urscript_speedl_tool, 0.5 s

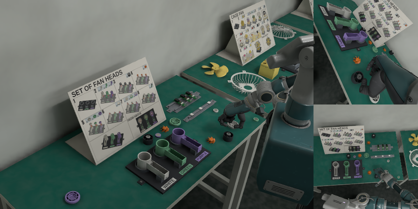R 386 975 1257, 0 100 1, -98 -1 19, 15, tips 17 26 106, 17 68 107, 6 43 75, -10 41 66, -21 39 60. Base. Camera 1035, 4 57 82, 100 -7 0

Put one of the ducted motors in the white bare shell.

speedl(in_tool([0.003, 0.002, 0.043, 0.01, 0.01, 0.02]), a=5)
rq_move(216)
set_thumb([0.000, 0.000, 0.000])
set_index([0.000, 0.000, 0.000])
set_middle([0.000, 0.000, 0.000])
set_ring([0.000, 0.000, 0.000])
set_little([0.000, 0.000, 0.000])
set_base([0.000, 0.000, 0.000])
